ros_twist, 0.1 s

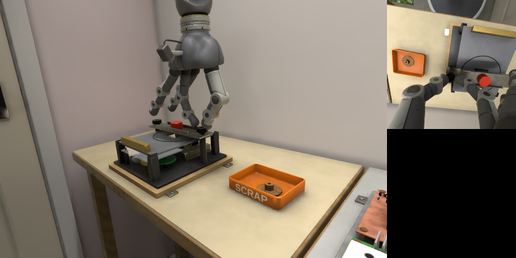R 548 -109 924, 0 1 -100, 14 99 1, 12, tips 0 -19 175, 30 124 157, 0 17 178, -30 124 157. Camera 138 -383 1028, 79 56 -25, 57 -82 -7

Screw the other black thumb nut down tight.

twist: {linear: {x: -0.004, y: 0.002, z: -0.004}, angular: {x: -0.02, y: -0.07, z: 1.88}}
gripper: {position: 0.012}
thumb: {thumb_x: 0.000, thumb_y: 0.000, thumb_z: 0.000}
index: {index_x: 0.000, index_y: 0.000, index_z: 0.000}
middle: {middle_x: 0.000, middle_y: 0.000, middle_z: 0.000}
ring: {ring_x: 0.000, ring_y: 0.000, ring_z: 0.000}
